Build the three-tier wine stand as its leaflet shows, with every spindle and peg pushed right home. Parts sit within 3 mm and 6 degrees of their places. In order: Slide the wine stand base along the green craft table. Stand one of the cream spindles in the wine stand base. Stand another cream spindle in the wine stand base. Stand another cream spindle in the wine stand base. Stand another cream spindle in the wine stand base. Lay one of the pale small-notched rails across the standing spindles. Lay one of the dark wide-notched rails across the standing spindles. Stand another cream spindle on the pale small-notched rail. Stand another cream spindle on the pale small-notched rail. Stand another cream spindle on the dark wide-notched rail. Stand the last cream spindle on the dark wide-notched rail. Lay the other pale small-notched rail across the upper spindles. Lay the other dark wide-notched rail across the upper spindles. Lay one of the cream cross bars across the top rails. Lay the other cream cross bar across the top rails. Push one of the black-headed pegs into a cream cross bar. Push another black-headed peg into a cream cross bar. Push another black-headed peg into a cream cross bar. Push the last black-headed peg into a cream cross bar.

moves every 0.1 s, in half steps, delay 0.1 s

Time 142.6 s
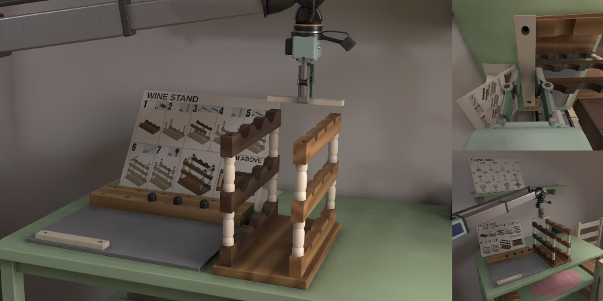C513 R542558617500600500465500406025e517505618

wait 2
R500502500502498499500
R500506502504498499500
R500514502
R500522502
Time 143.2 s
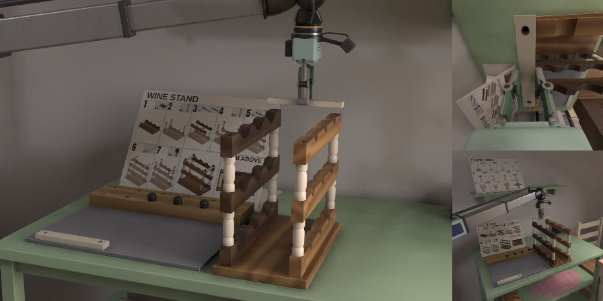C513 R542559617500600501466501406025e517506617

R500524500
R500520500
R500512500
hold
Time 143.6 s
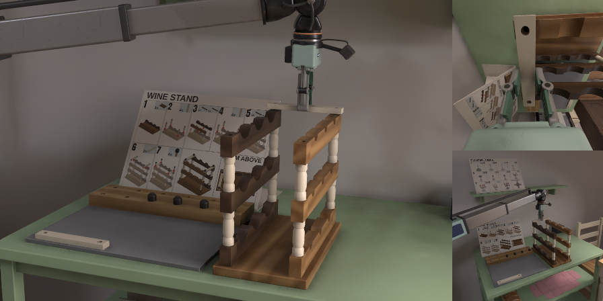C513 R542563618500600502466502406025e517509617

hold
hold
hold
R500502500500500500514
R500502500500500500513
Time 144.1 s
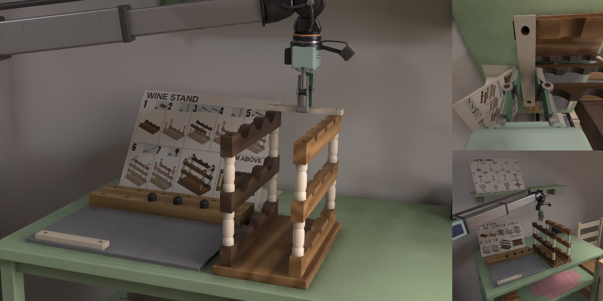C513 R542563618501600502466502406025e516509617

hold
hold
hold
hold
R500490500
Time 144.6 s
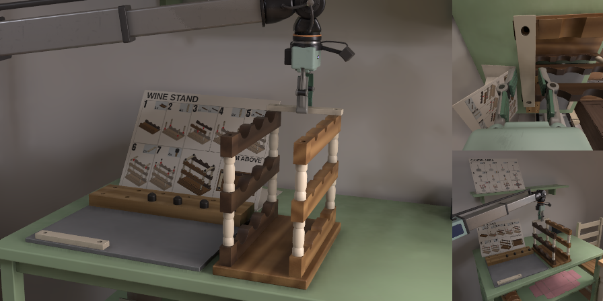C513 R542563618501600502466502406038e516510617

R500472500
R483454494
R454444487
R421458479
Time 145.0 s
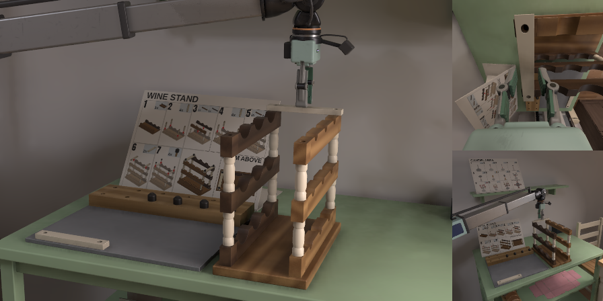C513 R540559617501600502466502406038e516506617

R394488472
R380522469
R376542468
R374550467
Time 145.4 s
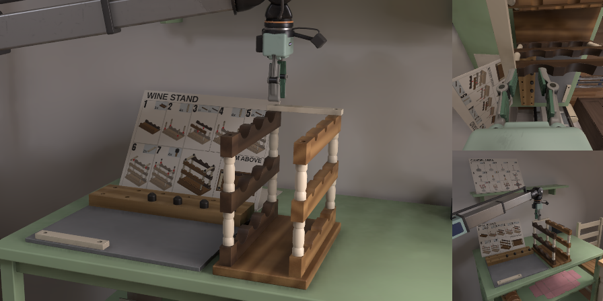C513 R523557613501600502466502406038e500503613

R374554467500502502500
R375554465
R376554468
R376554468498500500500
